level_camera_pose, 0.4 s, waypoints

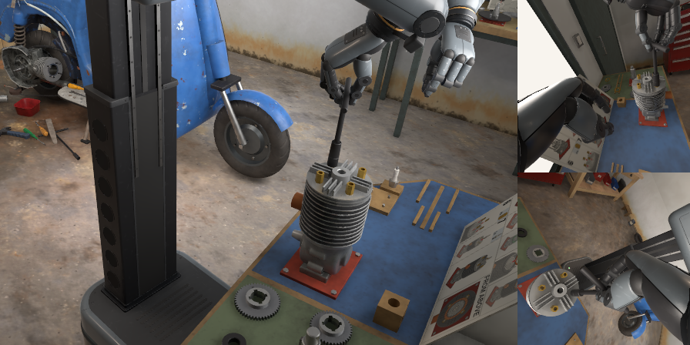R 188 386 843, 20 96 19, -97 16 18, 0, tips 16 38 123, 24 51 124, 6 54 124, -13 57 120. L 384 411 979, -27 95 -14, -4 13 99, 8, tips 17 -30 123, 25 -63 125, 6 -44 75, -13 -40 66. Base. Camera 755, 5 55 83, 100 -9 0
R547596461520596519403516518000t500500500i500500500m500500500r500500500 L596603495473595486496513599008t500500500i500500500m500500500r500500500 B500500500

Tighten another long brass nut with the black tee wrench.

R546596461524596512413516547000t500526487i499488494m500486492r500497499 Li500499500
